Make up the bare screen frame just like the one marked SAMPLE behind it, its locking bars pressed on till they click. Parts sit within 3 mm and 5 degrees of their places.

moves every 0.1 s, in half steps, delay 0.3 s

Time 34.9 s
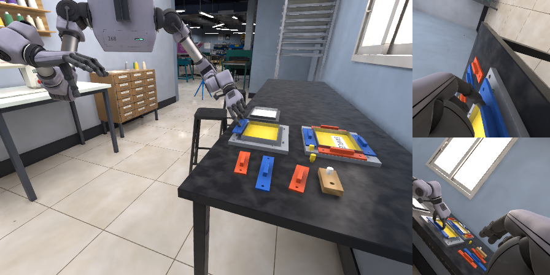C524 R408522408556583504583444505096t515488623i526605624m505606625r484606622l460602603e342539467 L540566452555581479525509596043t515493625i524415626m505455563r488458556l472461551e504527564

L500508500
L501508502
L500510500
L499510498500502500500
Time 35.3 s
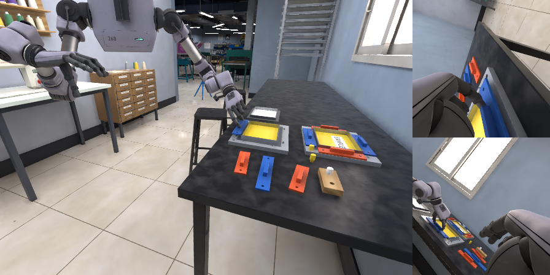C524 R408522408556583504583444505096t515488623i526605624m505606625r484606622l460602603e342539467 L540567452556580479526507596043t515493625i524415626m505455563r488458556l472461551e502529563

L500510500
hold
hold
hold
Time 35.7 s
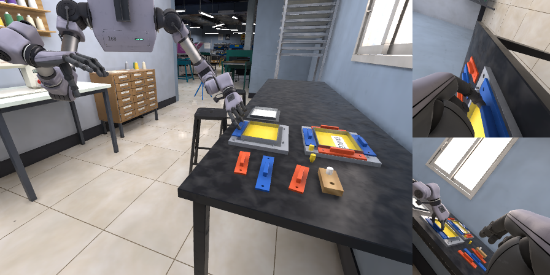C524 R408522408556583504583444505096t515488623i526605624m505606625r484606622l460602603e342539467 L540569452556580479526507596042t515493625i524415626m505455563r488458556l472461551e501530563

L499510503
L497520503
L498526505
L497532508
L498536510t504470495m500500499r500499500l500499500
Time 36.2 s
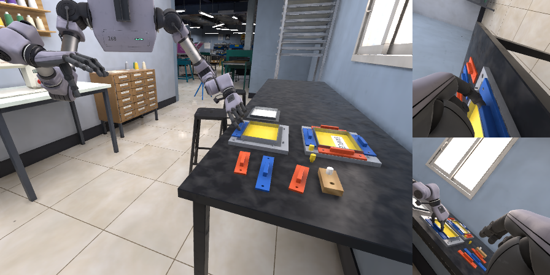C524 R408522408556583504583444505096t515488623i526605624m505606625r484606622l460602603e342539467 L540570452556580478527507596042t514493625i524415626m505455563r488458556l472461551e500530563

L498538510
L498538510
hold
hold
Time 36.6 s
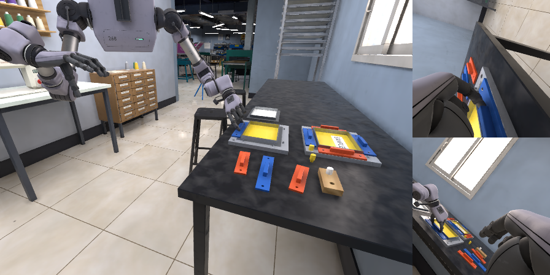C524 R408522408556583504583444505096t515488623i526605624m505606625r484606622l460602603e342538467 L540571452556579477527509596043t512493624i524415625m505455563r488458556l472461551e498531564

L500520509t503484500i499514499
L502506505t501500500i500500501
L501498502t500501500i500500501
L503492501t500501500i500500499
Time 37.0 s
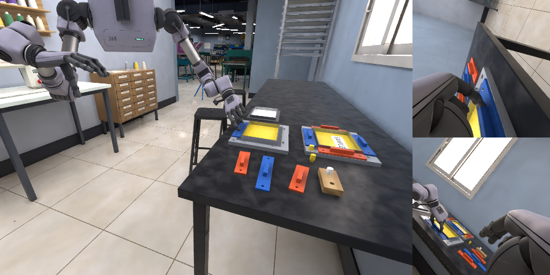C524 R408522408556583504583444505096t515488623i526605624m505606625r484606622l460602603e342539467 L540571451556579476526510596043t511494623i524416625m505455562r488457556l472460551e498531564

L502490499t500501500i500501499
L502490499t500501500i500501499
L500482500t500505500i500497500m500500501
L499470498t502504501i501495501m500501505r500502505l500501504
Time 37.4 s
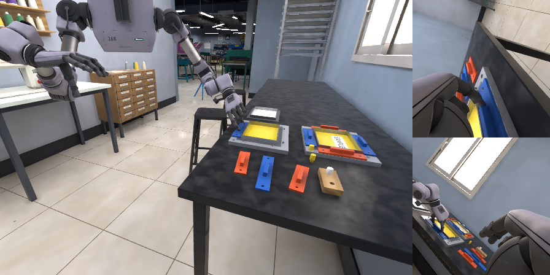C524 R408522408556583504583444505096t515488623i526605624m505606625r484606622l460602603e342539467 L540570452556580479526508596046t511495623i524413625m505455562r488457556l472460551e500530563

L498458481t503502501m500502507r500503506l501503505
L496454458500498500500i500498501m500502508r500502508l501502506
L491466427499496498500t502499500i500501500m500500506l500501504
L487484407499496498500m500499505r500500504l500500503
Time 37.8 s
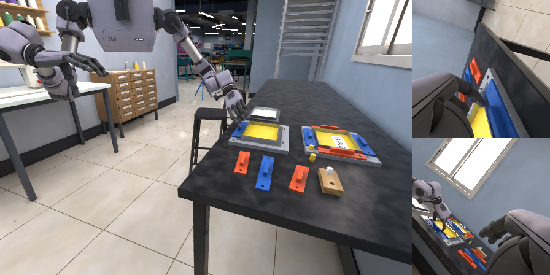C524 R408522408556583504583444505096t515488623i526605624m505606625r484606622l460602603e342539467 L540565451556580479527507596052t512500624i525409625m505456565r488459558l472460553e503528564

L482494398l500500502
L484496397500498500500
L486496401499496498500l500500501
L485496399
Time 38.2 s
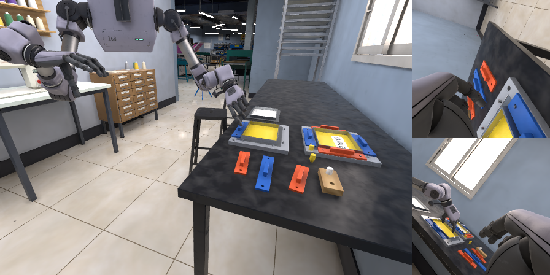C524 R408522408556583504583444505096t515488623i526605624m505606625r484606622l460602603e342539467 L539559438557580480525507597050t514499624i524409626m505457573r489460565l473462558e496537547

L483496400499496498500
L485496399
L485498399499496498500
L486504401
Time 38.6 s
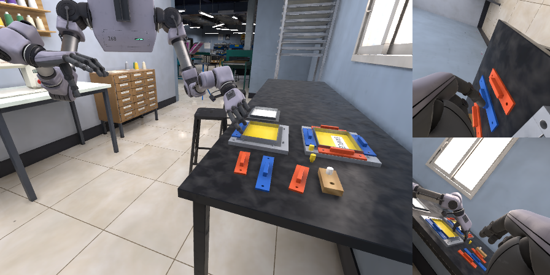C524 R408522408556583503583444505096t515488623i526605624m505606625r484606622l460602603e342539467 L536559417557580481523507597050t515499624i524409626m505456574r489460566l473462559e483542519

L488528415497498499500
L492554438497498499500
L496566467
L500562489
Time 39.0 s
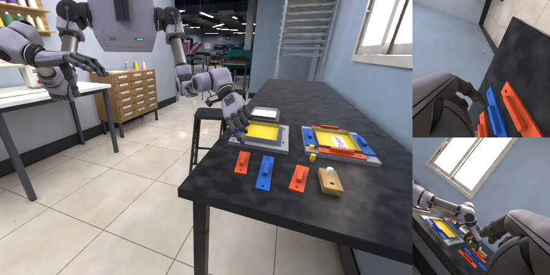C524 R408522408556583503583444505096t515488623i526605624m505606625r484606622l460602603e342539467 L533558395558579482520507598050t515499624i524409626m505456574r489460566l473462559e476536497

L503544501
L502528504
L501512502
hold
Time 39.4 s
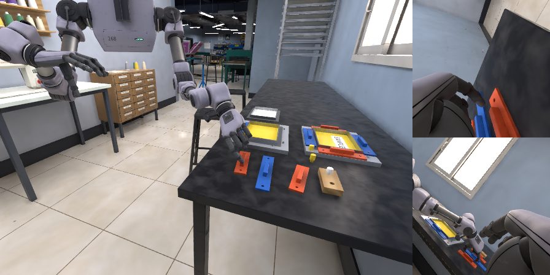C524 R408522408556583504583444505096t515488623i526605624m505606625r484606622l460602603e342539467 L532571386559579482520508598050t515499624i524409626m505456574r489460566l473462559e473532489

hold
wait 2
L500504500t501496500i500504500
L500506500501500502500t500494500i499505500
Lt500494500i499505500
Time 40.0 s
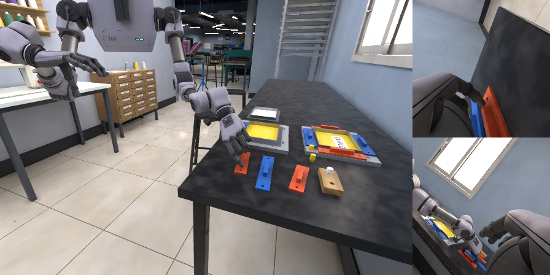C524 R408522408556583504583444505096t515488623i526605624m505606625r484606622l460602603e342539467 L532573386559579482520508598050t515499624i524409626m505456574r489460566l473462559e473532490

Lt500499500i500505500
Lt501490500i499510500m500500499r500500499l500500499
Lt501478499i498521498m500500497r500500497l500500497
Lt502468496i498529495
L500496500m500500497r500500497
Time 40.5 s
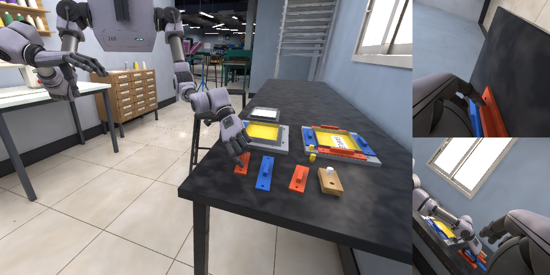C524 R408522408556583504583444505096t515488623i526605624m505606625r484606622l460602603e342539467 L532574386558579482520508598045t515495624i524414626m505456574r489460566l473462559e474532489

L500480500t504469496i498529495m500500497r500500497l500500498
L500464500m500500497l500500498
L502450499i498530495m500500497r500500497l500500498
L502446499t506470496m500500497r500499497l500499498
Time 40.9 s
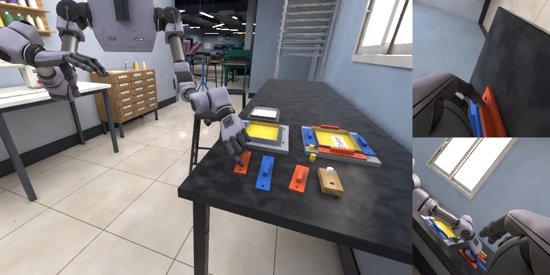C524 R408522408556583504583444505096t515488623i526605624m505606625r484606622l460602603e342539467 L532574386558579482520508598042t513493624i524415626m505456571r489460563l473462557e474532489

L500454500
L500470500m500500497r500499498l500499498
L500486500
Lt504469496m500500497r500499498l500499498
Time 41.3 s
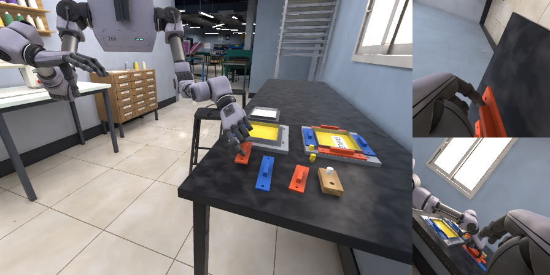C524 R408522408556583504583444505096t515488623i526605624m505606625r484606622l460602603e342539467 L532563386558579482520508598042t513493624i524415626m505456567r488459559l473462554e474532489

hold
hold
L507500515500492500500m500499499r500499499l500499499
L517498532500482500500
L525498550500474500500
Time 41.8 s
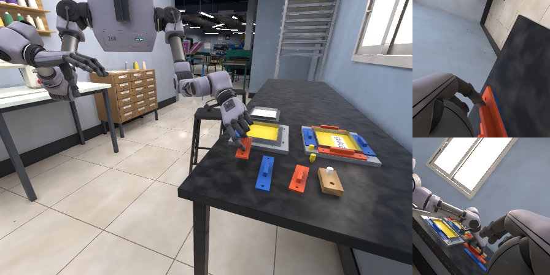C524 R408522408556583504583444505096t515488623i526605624m505606625r484606622l460602603e342539467 L532560386558579482520508598042t514493624i524415626m505456563r488458556l472460552e474532489

L531498563500466500500
L532500567500464500500
L535500568500464500500
L535498568500464500500
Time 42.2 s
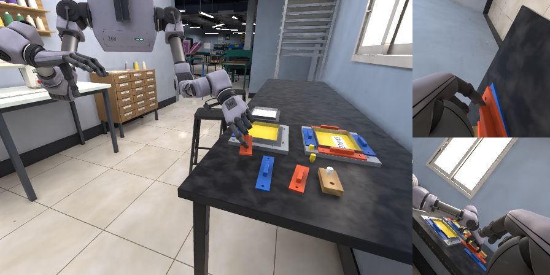C524 R408522408556583504583444505096t515488623i526605624m505606625r484606622l460602603e342539467 L534560391559579487511508599043t514493624i524415626m505455562r488457555l472460551e474534493

L535498568502462499500t506469496
L535500568502462499500
L535500568500464500500
L536498569500464500500
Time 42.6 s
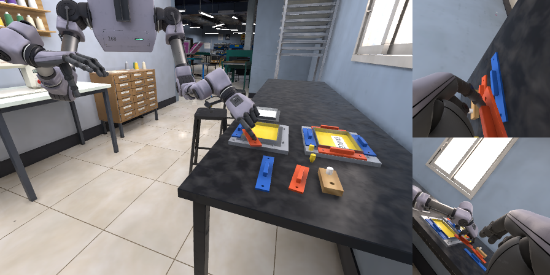C524 R408522408556583504583444505096t515488623i526605624m505606625r484606622l460602603e342539467 L542560408560580504482509598043t514493624i524415626m505455562r488457555l472460551e475538500

L535498568502464499500
L535498568502464499500
L535500568502462499500
L538500569500462500500
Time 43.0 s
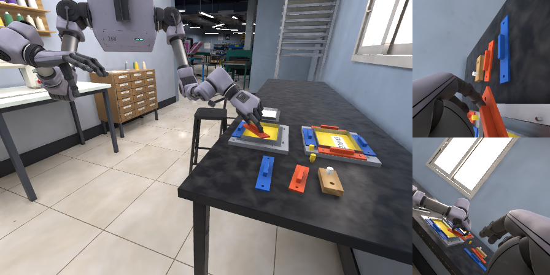C524 R408522408556583504583444505096t515488623i526605624m505606625r484606622l460602603e342539467 L549560423557580520457509590043t515493624i524415626m505455562r488457555l472460551e479540506

L537498567500464500500
L538498569502464499500
L535500568502464499500
L535500568501464502500
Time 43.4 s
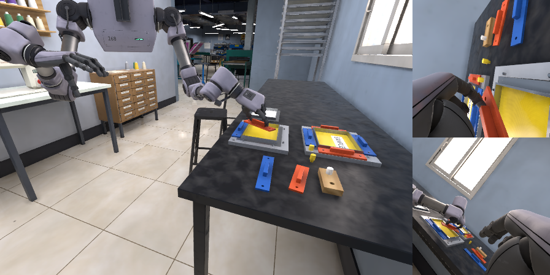C524 R408522408556583504583444505096t515488623i526605624m505606625r484606622l460602603e342539467 L556560438549580534434508575043t515493624i524415626m505455562r488457555l472460551e483540511

L537498567501464502500
L538498569502464499500
L537502567502464499500
L532514560500468500500
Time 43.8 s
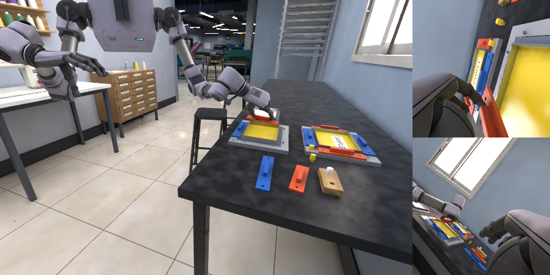C524 R408522408556583504583444505096t515488623i526605624m505606625r484606622l460602603e342539467 L563560453538580546417508555043t515493624i524415626m505455562r488457555l472460551e490538516

L526524548500476500500t503469496
L515530528500486500500
L505530511500494500500
L500520500
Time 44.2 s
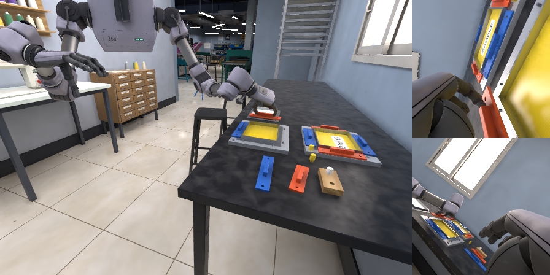C524 R408522408556583504583444505096t515488623i526605624m505606625r484606622l460602603e342539467 L570560468525580555406508532043t515493624i524415626m505455562r488457555l472460551e497535520

L499506498
hold
hold
L501506502
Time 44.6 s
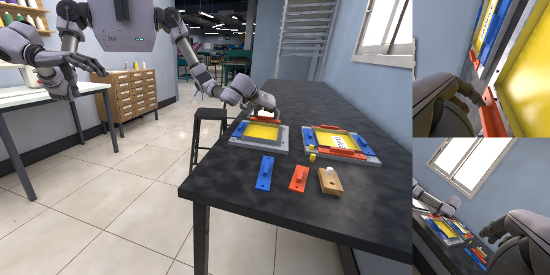C524 R408522408556583504583444505096t515488623i526605624m505606625r484606622l460602603e342539467 L572566472522580556404508526043t514493624i524415626m505455562r488457555l472460551e498535521

L501510502
L501510502503500501500
L500508500
L499508498500500500500
